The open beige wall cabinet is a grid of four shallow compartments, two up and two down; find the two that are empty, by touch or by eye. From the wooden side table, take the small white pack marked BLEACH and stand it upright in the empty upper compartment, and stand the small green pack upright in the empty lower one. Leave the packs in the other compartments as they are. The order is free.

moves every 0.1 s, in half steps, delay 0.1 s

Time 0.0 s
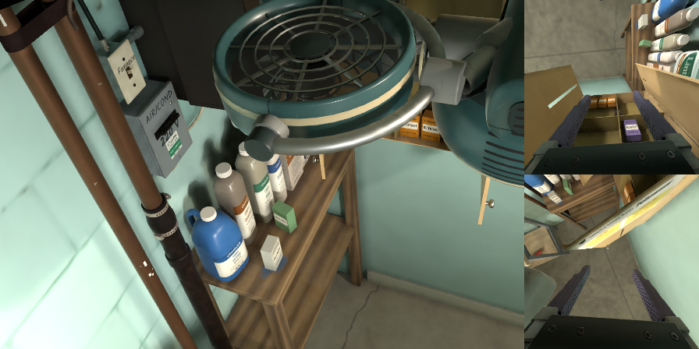C545 R613662475485599509580507560080e663624440 L536675510500600500410500544080e491623477

hold
R500502500 L500502500
R500508500e500508500 L500508500e500508500
R500518500e500518500 L500518500e500518500
R500528500e500528500 L500528500e500530500
R500536500e500538500 L500536500e500538500
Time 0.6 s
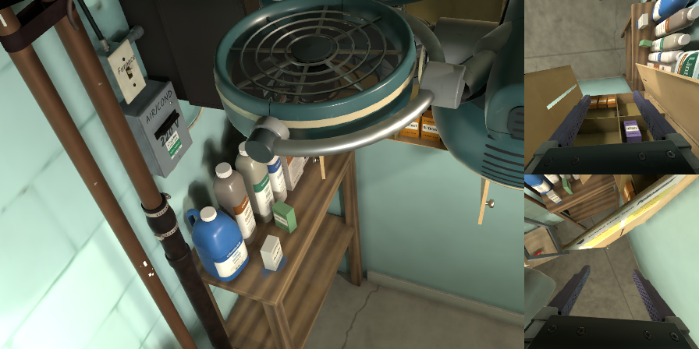C545 R613664475485599509580507560080e663626440 L536677510500600500410500544080e491624477

R500544500e500544500 L500544500e500544500
R500554500e501552498 L500552500e500548500
R500558500e501552498 L500558500e498550499
R500556500e501552498 L500556500e498548499
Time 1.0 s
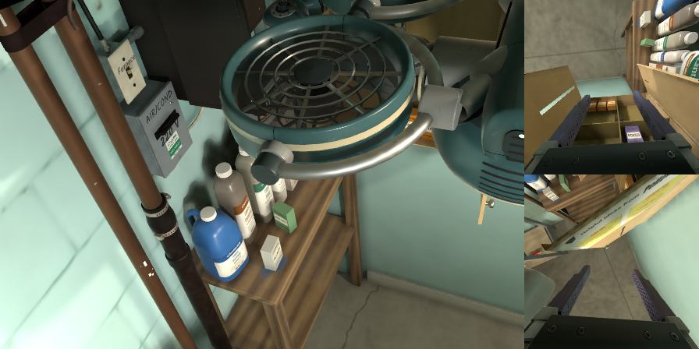C545 R613674475485599509580507560080e663634440 L536686510500600500410500544080e491632477

R500546500e500546500 L500548500e500544500
R500538500e500540500 L500538500e500540500
R500538500e500538500 L500538500e500540500
R500540500e500540500 L500538500e500540500
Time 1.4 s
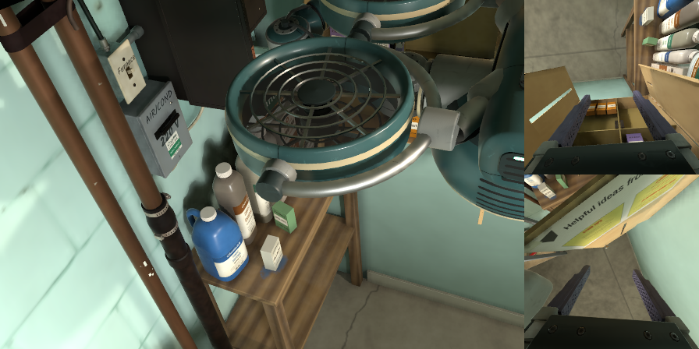C545 R613684475485599509580507560080e664645439 L536696510500600500410500544080e491643477

R500540500e500540500 L500540500e500540500
R500540500e500540500 L500542500e500540500
R500538500e500538500 L500538500e500540500
R500540500e500540500 L500540500e500540500
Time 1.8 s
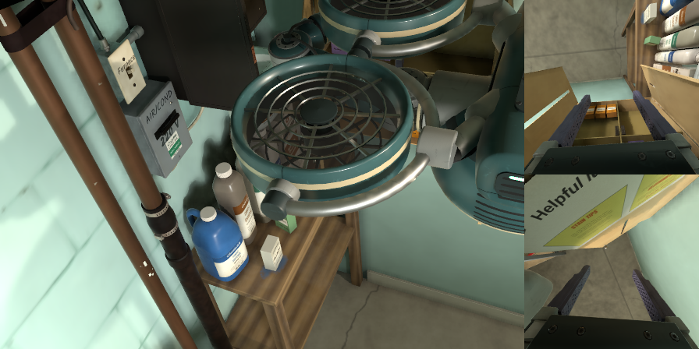C545 R613690475485599509580507560080e664651439 L536703510500600500410500544080e491649477

R500540500e500540500 L500540500e500540500
R500538500e500540500 L500540500e500540500
R500540500e500540500 L500540500e500540500
R500542500e500540500 L500540500e500540500
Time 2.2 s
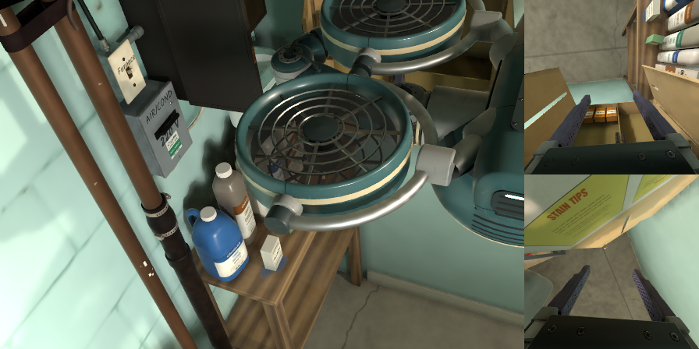C545 R613698475485599509580507560080e664659439 L536711510500600500410500544080e491657477

R500540500e500540500 L500538500e500540500
R500540500e500540500 L500540500e500540500
R500538500e500540500 L500540500e500540500
R500540500e500540500 L500542500e500540500
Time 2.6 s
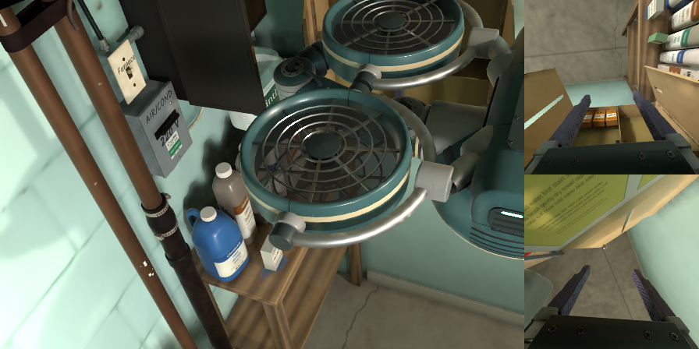C545 R613706475485599509580507560080e664666439 L536718510500600500410500544080e491664477

R500540500e500542500 L500542500e500540500
R500540500e500540500 L500540500e500540500
R500540500e500540500 L500538500e500540500
R500542500e500540500 L500540500e500540500
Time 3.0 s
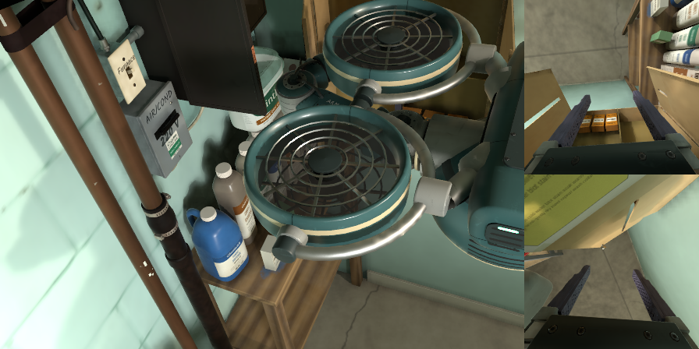C545 R613714475485599509580507560080e664674439 L536726510500600500410500544080e491672477

R500540500e500540500 L500538500e500540500
R500538500e500538500 L500538500e500540500
R500540500e500540500 L500540500e500540500
R500538500e500540500 L500540500e500540500
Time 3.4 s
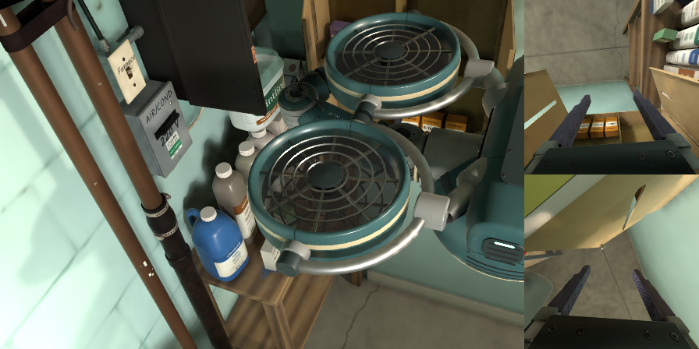C545 R613721475485599509580507560080e664682439 L535734510500600500410500544080e491680477

R500540500e500540500 L500540500e500540500
R500538500e500540500 L500540500e500540500
R500540500e500538500 L500538500e500540500
R500534500e499536502 L500534500e500538500
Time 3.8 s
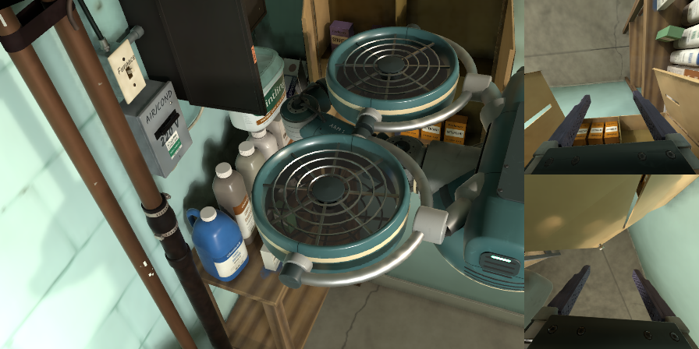C545 R613729475485599509580507560080e664690439 L536742510500600500410500544080e491687477

R500524500e499530502 L500524500e502534501
R500514500 L500516500e500524500
hold
hold
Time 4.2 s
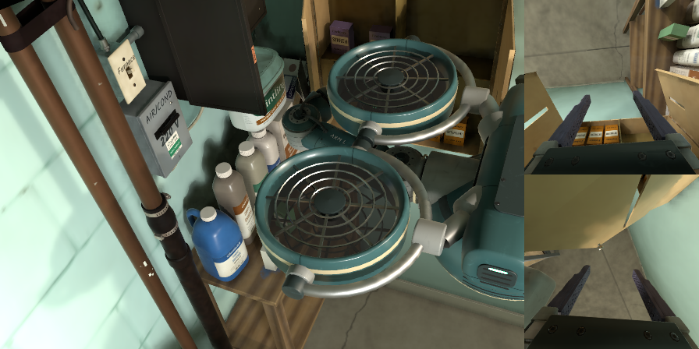C545 R613733475485599509580507560080e663696440 L536746510500600500410500544080e491694477

L500500500
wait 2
L485514495495514502484
L470526488490528506500
L459534484487538509500
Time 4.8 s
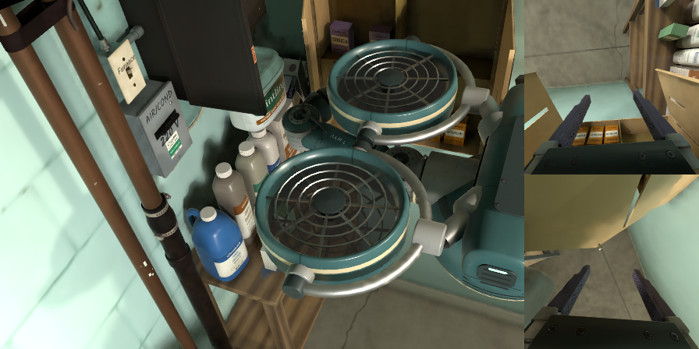C545 R613733475485599509580507560080e663696440 L535746510500600499411500546080e491694477

L457534483486538511500
L456534485487538512500
L456534485487540512500
L455532487489540513500
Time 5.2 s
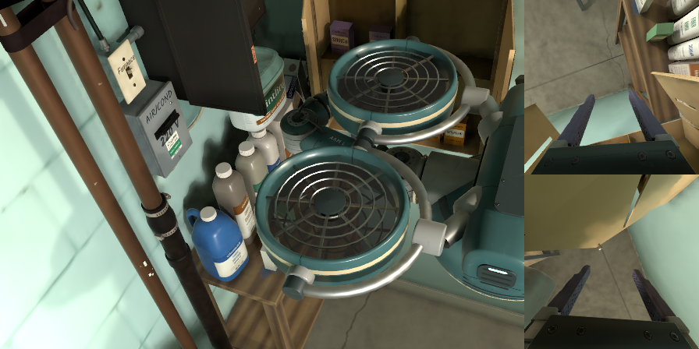C545 R613733475485599509580507560080e663696440 L527753507492599491426500567064e490696476

L455532487489538513500
L455532487491538513500
L457534488491538513500
L456532489493540514500
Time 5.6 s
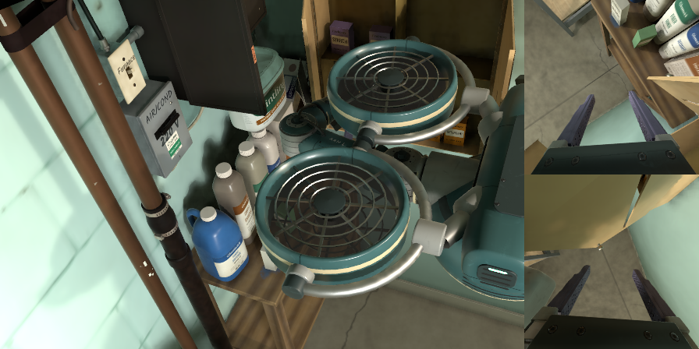C545 R613733475485599509580507560080e663696440 L518759504481597487445500584064e488697474

L454532488495540515500
L454532488495538515500
L456532489496538516500
L455532491496538516500
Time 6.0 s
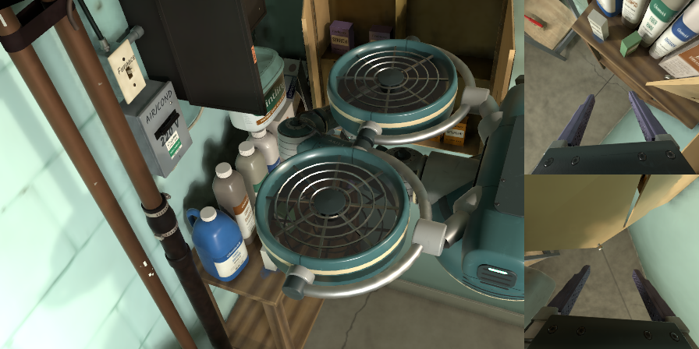C545 R613733475485599509580507560080e663696440 L509766502469594490469500595064e487698472

L455532491498540517500
L455532491498540517500
L457530492499538515500
L456530494501538516500
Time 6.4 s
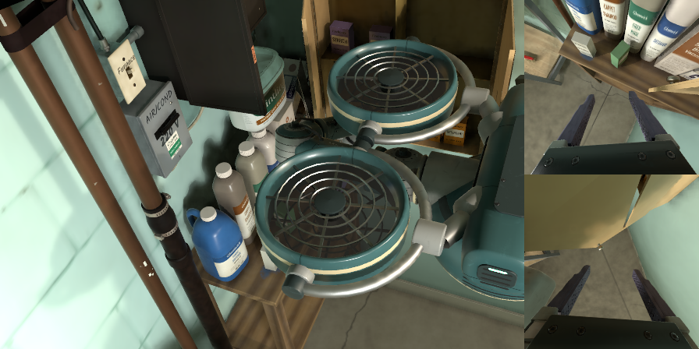C545 R613733475485599509580507560080e663696440 L501772500457590498495500600064e485699470

L458530495503538517500
L458532495503538517500
L458530495504538515500
L458530495504540515500
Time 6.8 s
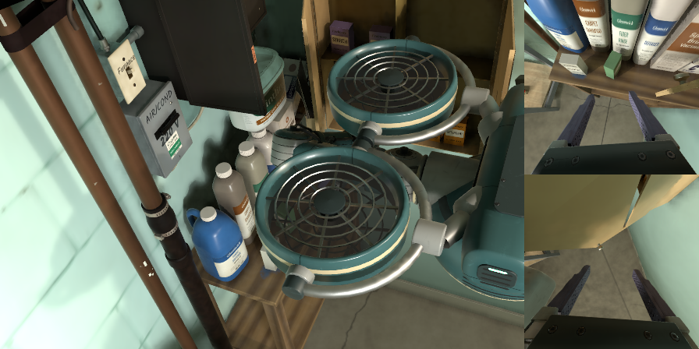C545 R613733475485599509580507560080e663696440 L492778499448585511521500598064e483699467

L458530495506540514500
L460530496508540515500
L460530496508538515500
L462530496509538513500
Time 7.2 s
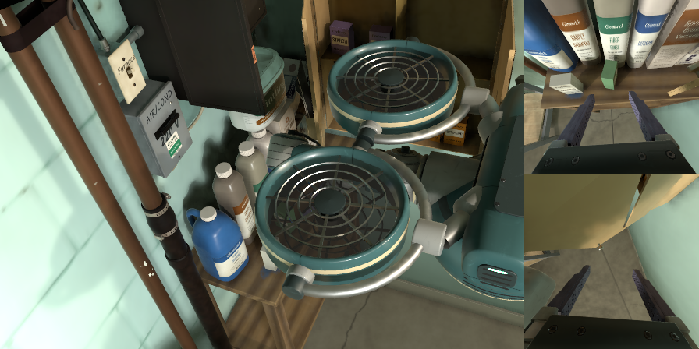C545 R613733475485599509580507560080e663696440 L484784498445579528546500589064e481699463

L464526496510536512500
L477516497505524507500
L491506500503510504500
L499502502
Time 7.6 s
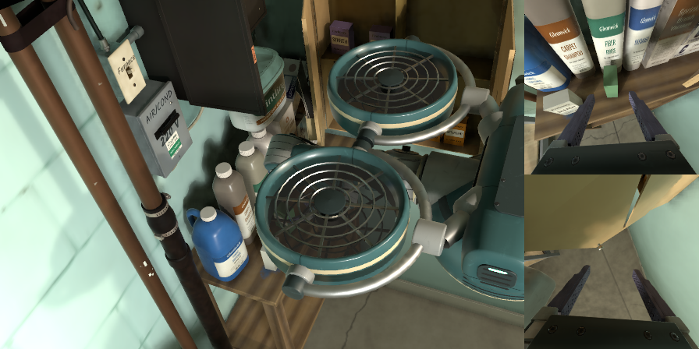C545 R613733475485599509580507560080e663696440 L478789497447572545565500576064e481699462

hold
L500500500
L493508505
L480526517500502500500
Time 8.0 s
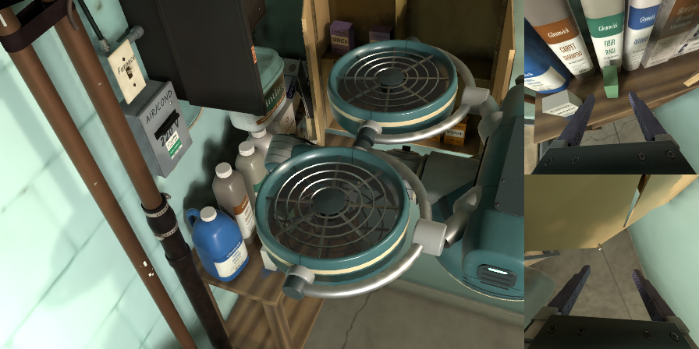C545 R613733475485599509580507560080e663696440 L478789497447572545565500576064e481699462

L466546528500504500500
L458558535500504500500
L458558535500504500500
L464550531
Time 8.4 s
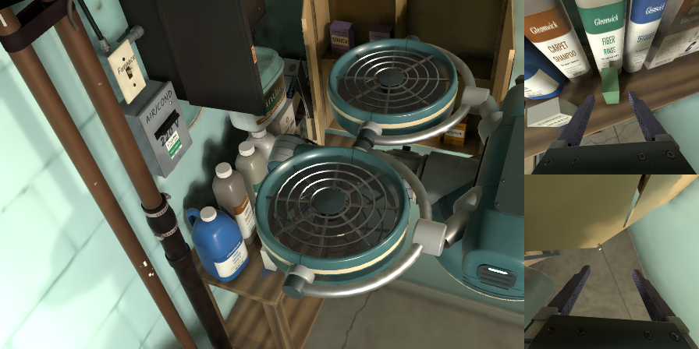C545 R613733475485599509580507560080e663696440 L472797502448572546566500575064e483703465

L471540526500500500460
L479532521500500500460
L487520513498500499460
L493510505
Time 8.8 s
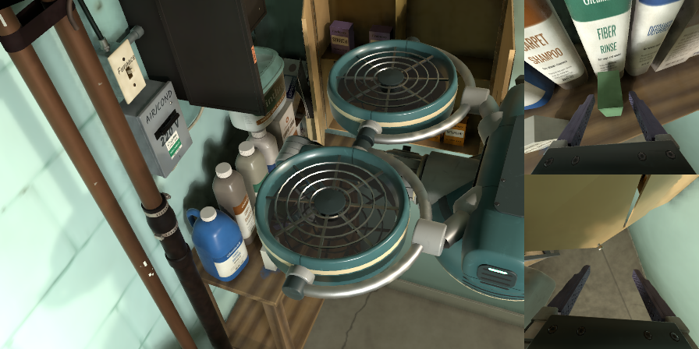C545 R613733475485599509580507560080e663696440 L466805507448572547567500574064e486709469

L497502501500500500460
L500500500500500500460
L500500500500500500463
hold
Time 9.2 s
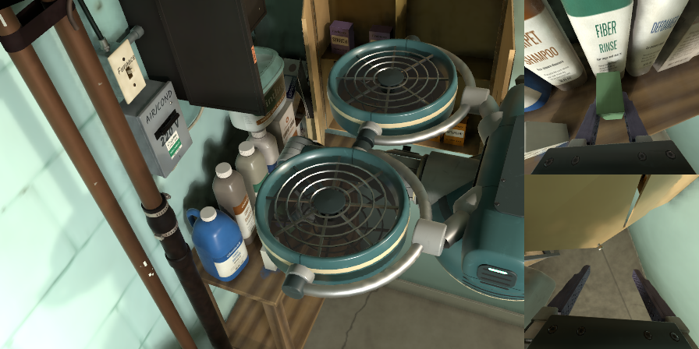C545 R613733475485599509580507560080e663696440 L465807508448572547567500574032e487709470

hold
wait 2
L501480498
L504458497
L508436497500502500500
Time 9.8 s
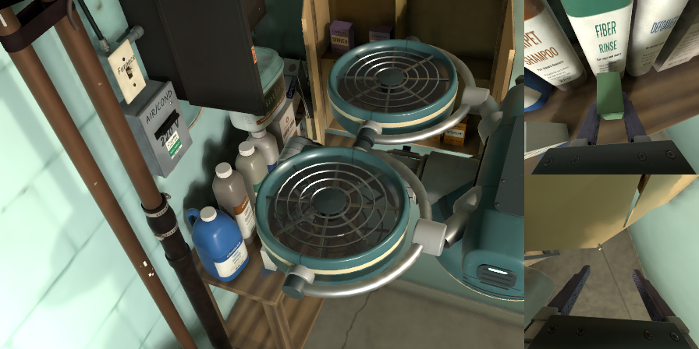C545 R613733475485599509580507560080e663696440 L465806508449572546567500574031e487709469

L517430497500504500500
L538430499500512500500
L562436502502520501500
L587448505502530501500
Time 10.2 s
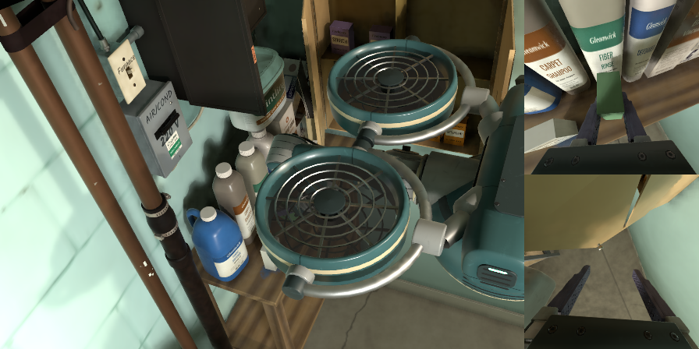C545 R613733475485599509580507560080e663696440 L469793507450572548569500572031e481699462

L606458508502538501500
L615468512500542500500
L615476517500542500500
L613484525500542500500
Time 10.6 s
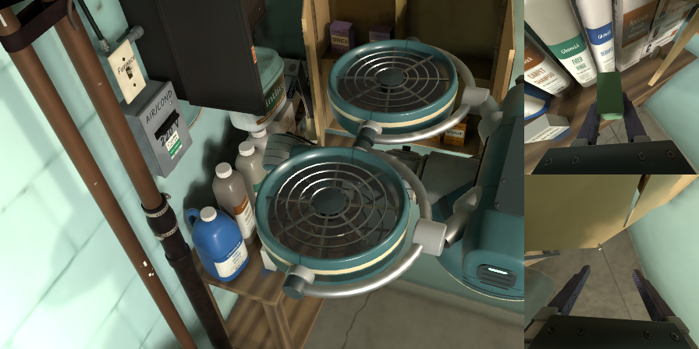C545 R613733475485599509580507560080e663696440 L487784508462572558584500555031e480696460

L607486536501542498500
L593488551501542498500
L581486567500542500500
L571488582500544500500
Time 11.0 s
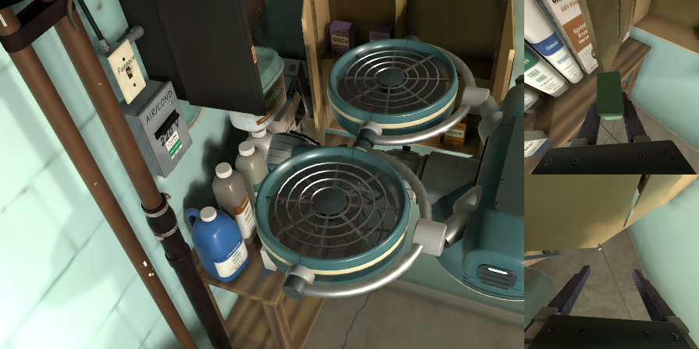C545 R613733475485599509580507560080e663696440 L508781515479572566596500530031e482699464

L564486592500542500500
L558488598501542498500
L553488600501542498500
L548488597500540500500
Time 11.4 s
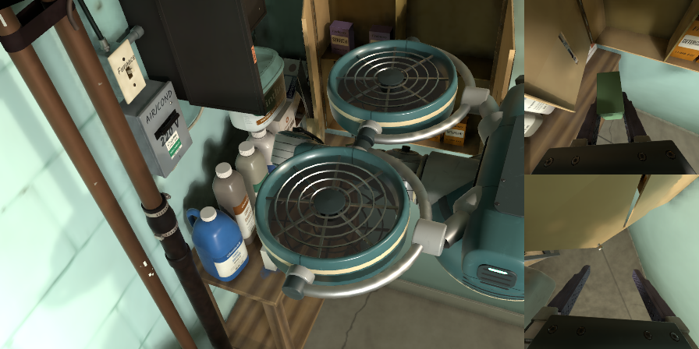C545 R613733475485599509580506560080e663696440 L521779532499572569600500502031e484701468

L545486594500538500500
L539488580500532500500e527506536
L530492566501526498500e528502534
L518494540501516498500
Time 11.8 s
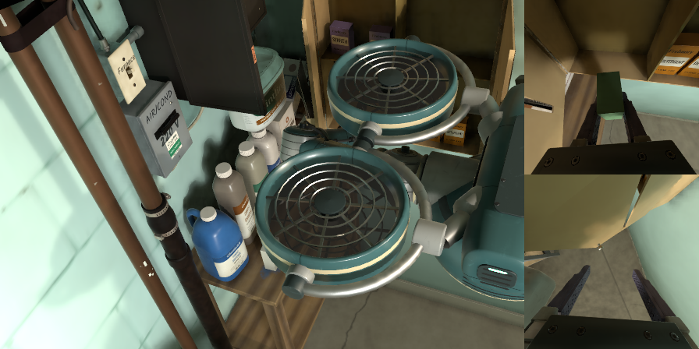C545 R613733475485599509580506560080e663696440 L530777549516572567597500476031e489704474

L505498516
hold
hold
hold
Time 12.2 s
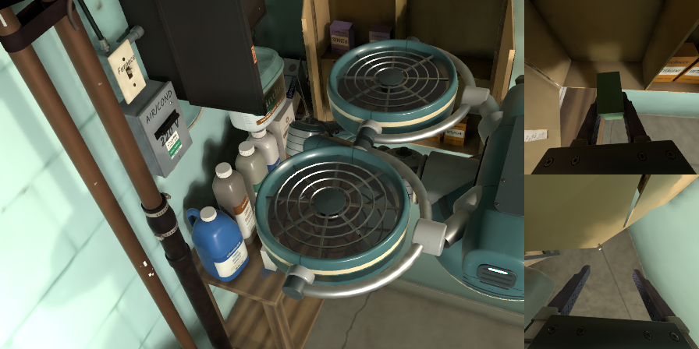C545 R613733475485599509580507560080e663696440 L532776555521572566595500470031e491703477

hold
L508500524
L517502551
L524504572
L525506575
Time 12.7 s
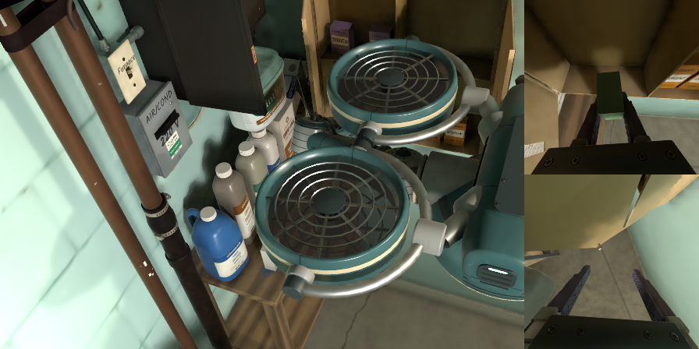C545 R613733475485599509580507560080e663696440 L534777561521572566595499470031e494704480

L522508572
L521508562
L513510542502500501500
L506512523
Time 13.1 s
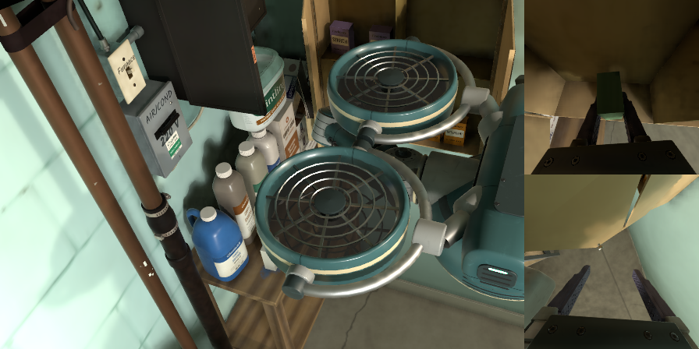C545 R613733475485599509580506560080e663696440 L538778573522572566595499470031e507707488

L502510510
hold
L500504500
hold
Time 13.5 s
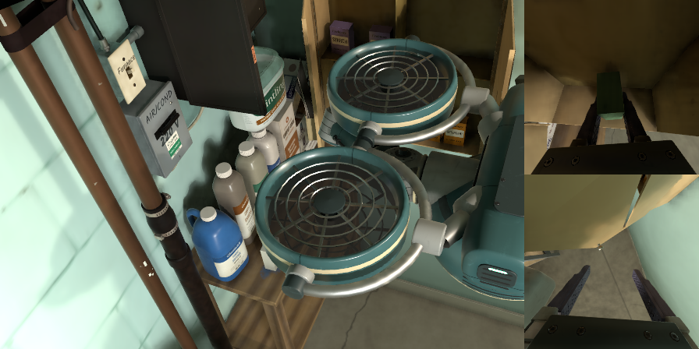C545 R613733475485599509580507560080e663696440 L539779575521572566595500469031e511708490

hold
hold
L500500500
hold
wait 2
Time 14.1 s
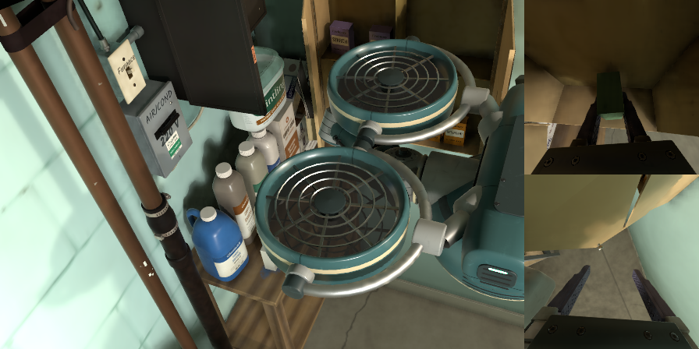C545 R613733475485599509580507560080e663696440 L539779575521572566595500469031e511708490

L500500500500500500514
hold
hold
hold
hold
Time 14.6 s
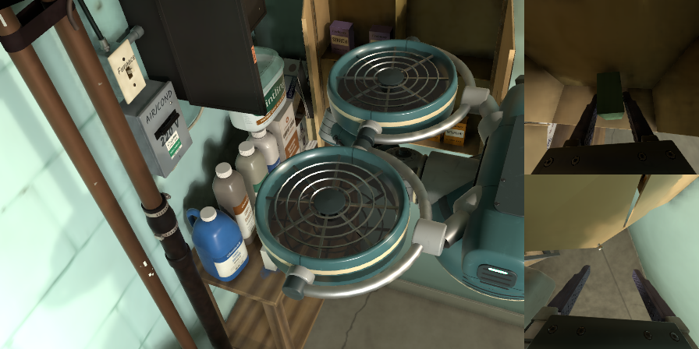C545 R613733475485599509580507560080e663696440 L539779575521572566595500469045e511708490

hold
L497500492
L491500473
L483500449
L478496428
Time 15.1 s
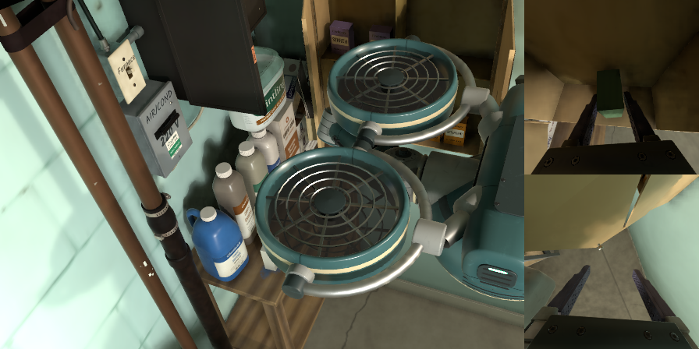C545 R613733475485599509580507560080e663696440 L538779574521572566595500470045e509707489

L473494415498496499536
L466492403498490499500
L463496395497482501500
L461502389497472501500
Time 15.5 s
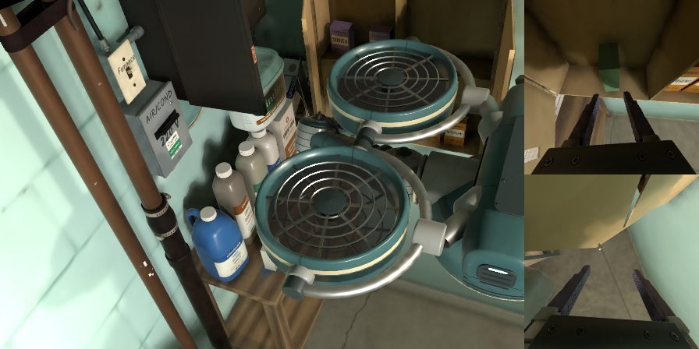C545 R613733475485599509580507560080e663696440 L533778558519572566596500472045e495705480

L464506393498466499500
L464508397496462498500
L463510403496460498500
L460512409496458500500
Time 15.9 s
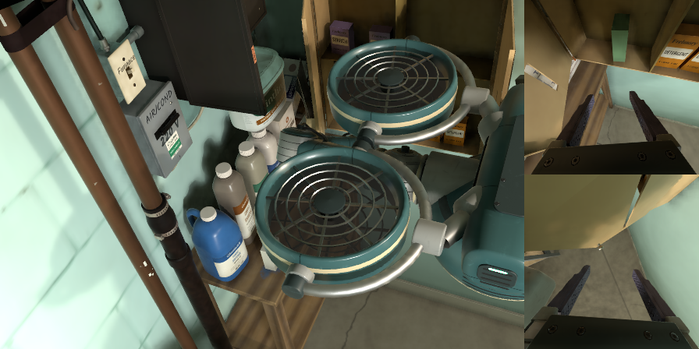C545 R613733475485599509580507560080e663696440 L526778538506573568600499492071e486702470

L456514413496458500500
L450514417496458500500
L442514420497460501500
L435514423497460501500
